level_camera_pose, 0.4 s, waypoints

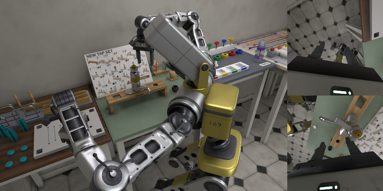R -26 463 1001, 0 100 0, -89 0 46, 65. L -278 555 510, 0 100 0, 18 0 98, 65. Base. Camera 1535, -5 56 83, 100 8 0
R493616500500600500411500546065 L431639378500600500518500598065 B500500500

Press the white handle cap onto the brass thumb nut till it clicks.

R494616501 B498500399
